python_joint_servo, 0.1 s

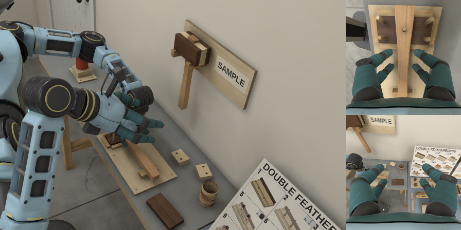R joints 16 75 47 136 -84 95 -68, 379 -314 462, 81 22 -54, 31 -95 8, 76, tips 19 -46 131, 19 45 131, -19 45 131, -19 -45 131. L joints 76 15 -91 86 -103 96 89, 441 43 60, -7 19 -98, 96 29 -2, 42, tips 19 29 131, 19 -29 131, -19 -29 131, -19 29 131. Torso joints 738. Base. Camera 225 -864 954, 29 72 -63, 95 -29 11
right.servo_j([0.275, 1.302, 0.819, 2.367, -1.468, 1.655, -1.184])
right.gripper.move(0.076)
right.move_thumb(0.019, -0.046, 0.131)
right.move_index(0.019, 0.045, 0.131)
right.move_middle(-0.019, 0.045, 0.131)
right.move_ring(-0.019, -0.045, 0.131)
left.servo_j([1.329, 0.268, -1.584, 1.509, -1.790, 1.679, 1.549])
left.gripper.move(0.042)
left.move_thumb(0.019, 0.029, 0.131)
left.move_index(0.019, -0.029, 0.131)
left.move_middle(-0.019, -0.029, 0.131)
left.move_ring(-0.019, 0.029, 0.131)
torso.move(0.738)
base.move(0.000, 0.000, 0.000)

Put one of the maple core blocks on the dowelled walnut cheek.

right.servo_j([0.203, 1.136, 0.817, 2.381, -1.547, 1.678, -1.141])
right.move_thumb(0.019, -0.047, 0.131)
right.move_index(0.019, 0.046, 0.131)
right.move_middle(-0.019, 0.046, 0.131)
right.move_ring(-0.019, -0.046, 0.131)
left.servo_j([1.392, 0.343, -1.536, 1.629, -1.729, 1.765, 1.584])
